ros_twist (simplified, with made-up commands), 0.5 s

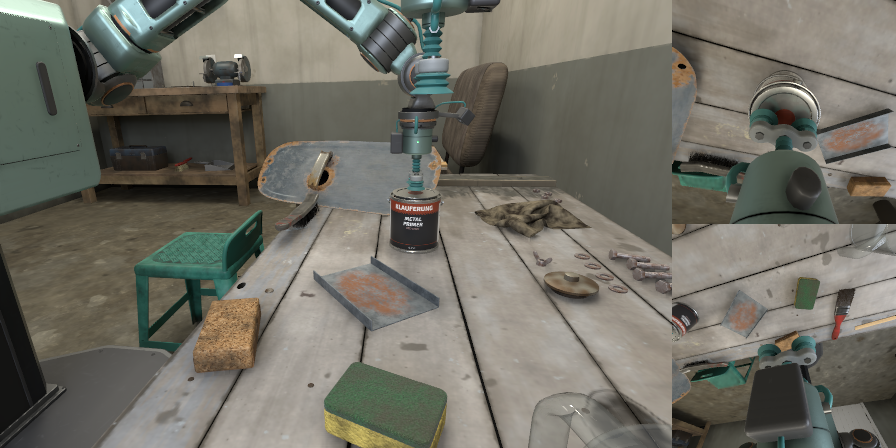R 631 -73 283, 0 0 -100, 0 -100 0, 40. L 639 293 118, 0 1 -100, 0 -100 -1, 40. Camera 605 -426 286, -15 93 -32, 99 15 -3

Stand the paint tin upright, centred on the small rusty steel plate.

right_twist: {linear: {x: 0.000, y: 0.000, z: 0.000}, angular: {x: 0.00, y: 0.00, z: 0.00}}
right_gripper: {position: 0.040}
left_twist: {linear: {x: -0.001, y: 0.000, z: -0.027}, angular: {x: 0.00, y: 0.00, z: 0.00}}
left_gripper: {position: 0.040}
